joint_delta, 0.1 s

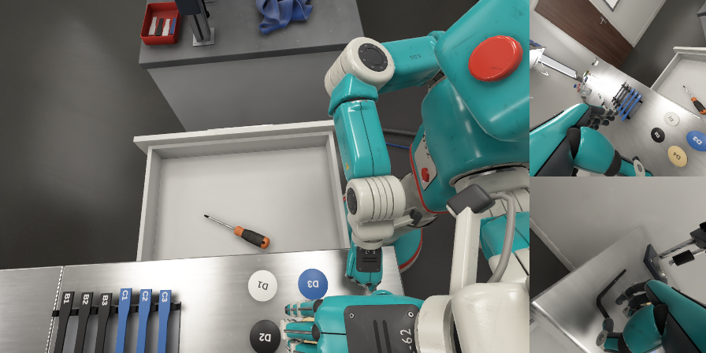R joints 122 -12 -91 82 106 -50 9, 264 206 289, 0 0 -100, 6 100 0, 11, tips 11 16 72, 11 45 73, 4 29 48, -7 27 42, -14 26 39. L joints 163 32 -102 35 101 -108 3, 351 252 556, 0 0 -100, -100 0 0, 63, tips 10 8 81, 14 -69 82, 3 -70 83, -8 -70 80, -19 -69 68. Torso joints 197. Camera 390 235 816, 5 -37 -93, -100 5 -8

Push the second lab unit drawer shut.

R521555527538515474508500t500500500i500500499m500500500r500500500l501500500 L500499500500500500501500
